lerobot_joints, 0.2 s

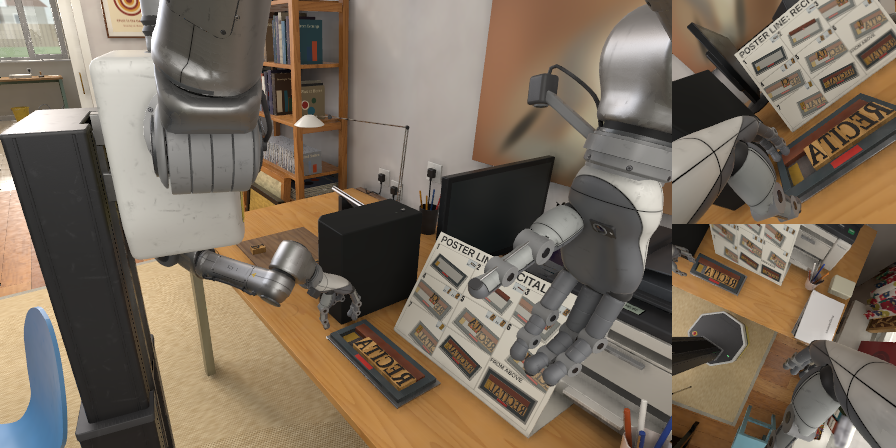R joints -4 145 -36 111 -39 63 163, 278 -503 527, -79 1 -61, 61 0 -79, 104, tips 9 -10 133, 25 112 135, 7 113 135, -11 113 131. L joints -11 18 -55 113 -36 -75 70, 372 104 93, 6 1 -100, -98 -20 -7, 59, tips 12 -13 134, 26 -88 136, 7 -88 136, -11 -43 71. Torso joints 896. Base. Camera 30 -735 750, 34 85 -40, 93 -37 0
{"right_j1.pos": -3.9, "right_j2.pos": 145.5, "right_j3.pos": -36.2, "right_j4.pos": 111.4, "right_j5.pos": -39.4, "right_j6.pos": 63.1, "right_j7.pos": 163.3, "right_grip.pos": 100, "right_thumb_x.pos": 8.8, "right_thumb_y.pos": -10.0, "right_thumb_z.pos": 133.1, "right_index_x.pos": 24.9, "right_index_y.pos": 112.3, "right_index_z.pos": 134.9, "right_middle_x.pos": 6.5, "right_middle_y.pos": 112.7, "right_middle_z.pos": 135.3, "right_ring_x.pos": -11.4, "right_ring_y.pos": 113.2, "right_ring_z.pos": 131.3, "left_j1.pos": -11.0, "left_j2.pos": 18.0, "left_j3.pos": -54.9, "left_j4.pos": 112.8, "left_j5.pos": -36.1, "left_j6.pos": -75.5, "left_j7.pos": 69.8, "left_grip.pos": 57, "left_thumb_x.pos": 12.4, "left_thumb_y.pos": -13.0, "left_thumb_z.pos": 134.1, "left_index_x.pos": 26.1, "left_index_y.pos": -88.2, "left_index_z.pos": 135.6, "left_middle_x.pos": 6.7, "left_middle_y.pos": -88.2, "left_middle_z.pos": 135.8, "left_ring_x.pos": -10.6, "left_ring_y.pos": -43.4, "left_ring_z.pos": 70.9, "t1.pos": 896.1, "forward.pos": 0.0, "left.pos": 0.0, "turn_left.pos": 0.0}

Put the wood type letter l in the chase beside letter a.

{"right_j1.pos": -4.2, "right_j2.pos": 145.4, "right_j3.pos": -36.0, "right_j4.pos": 111.3, "right_j5.pos": -39.4, "right_j6.pos": 63.0, "right_j7.pos": 163.4, "right_grip.pos": 100, "right_thumb_x.pos": 8.8, "right_thumb_y.pos": -9.9, "right_thumb_z.pos": 133.1, "right_index_x.pos": 24.9, "right_index_y.pos": 112.2, "right_index_z.pos": 134.9, "right_middle_x.pos": 6.5, "right_middle_y.pos": 112.7, "right_middle_z.pos": 135.4, "right_ring_x.pos": -11.4, "right_ring_y.pos": 113.0, "right_ring_z.pos": 131.4, "left_j1.pos": -16.4, "left_j2.pos": 24.8, "left_j3.pos": -54.9, "left_j4.pos": 118.2, "left_j5.pos": -37.1, "left_j6.pos": -72.8, "left_j7.pos": 71.0, "left_grip.pos": 57, "left_thumb_x.pos": 12.1, "left_thumb_y.pos": -13.2, "left_thumb_z.pos": 134.1, "left_index_x.pos": 26.1, "left_index_y.pos": -88.3, "left_index_z.pos": 135.6, "left_middle_x.pos": 6.6, "left_middle_y.pos": -88.3, "left_middle_z.pos": 135.8, "left_ring_x.pos": -10.6, "left_ring_y.pos": -43.4, "left_ring_z.pos": 71.0, "t1.pos": 896.4, "forward.pos": 0.1, "left.pos": 0.0, "turn_left.pos": 0.0}
